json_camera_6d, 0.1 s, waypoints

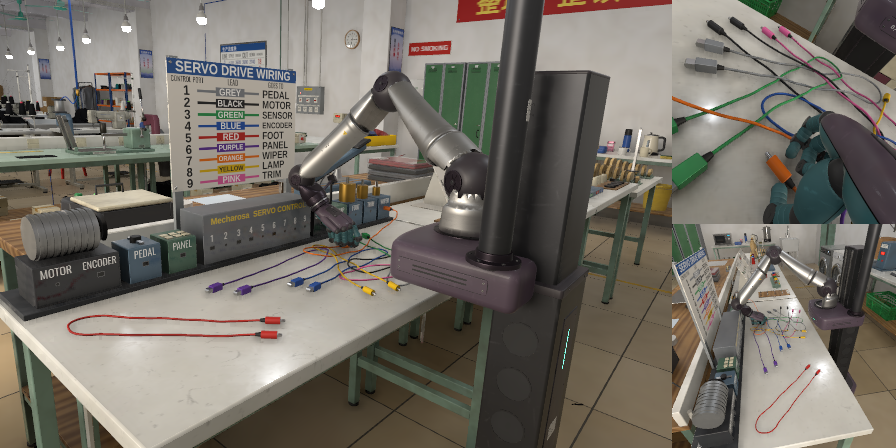R 27 67 1360, 12 90 43, 79 17 -58, 17, tips 17 24 107, 17 69 108, 6 43 74, -10 40 66, -21 39 60. Base. Camera 403, 4 -97 -25
{"arm": {"position": [0.027, 0.067, 1.360], "rotation": [0.597, -0.408, 0.690, 0.793, 0.173, -0.584], "gripper": 0.017, "thumb": [0.017, 0.024, 0.107], "index": [0.017, 0.069, 0.108], "middle": [0.006, 0.043, 0.074], "ring": [-0.010, 0.040, 0.066], "little": [-0.021, 0.039, 0.060]}, "base": [0.000, 0.000, 0.000]}

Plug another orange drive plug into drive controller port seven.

{"arm": {"position": [0.028, 0.075, 1.363], "rotation": [0.602, -0.404, 0.689, 0.790, 0.176, -0.587], "gripper": 0.016, "thumb": [0.017, 0.024, 0.107], "index": [0.017, 0.069, 0.107], "middle": [0.006, 0.043, 0.074], "ring": [-0.010, 0.040, 0.066], "little": [-0.021, 0.039, 0.060]}, "base": [0.000, 0.000, 0.001]}
